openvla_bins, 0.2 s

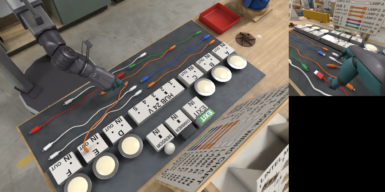R -118 -68 854, 31 7 95, 78 54 -30, 41, tips 15 6 120, 15 88 120, 6 36 86, -8 31 78, -18 32 70. Base. Camera 769, 1 -49 -87

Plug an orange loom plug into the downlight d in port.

136 135 132 122 116 114 75 128 135 121 129 123 120 128 128 128 128 128 128 128 128 128 128 128 128
